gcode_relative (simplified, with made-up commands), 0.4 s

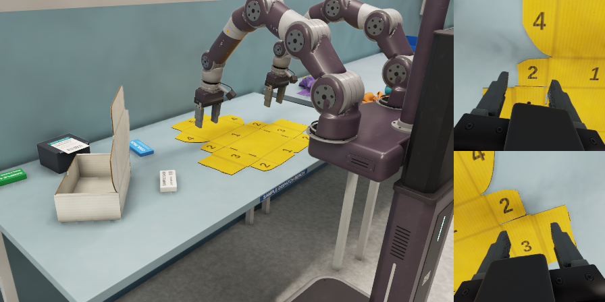R 563 -179 103, 14 -1 -99, 0 -100 1, 65. L 563 184 103, 14 0 -99, 1 -100 0, 64. Base. Camera -443 1060 601, 65 -63 -42, -69 -72 3

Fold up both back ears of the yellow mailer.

T1 G91 G1 X0.0 Y0.6 Z0.1 A0.2 B-0.2 C0.0 S65.0
T2 G91 G1 X-0.2 Y-0.1 Z0.1
M100 (base) 2.0 -50.7 6.3
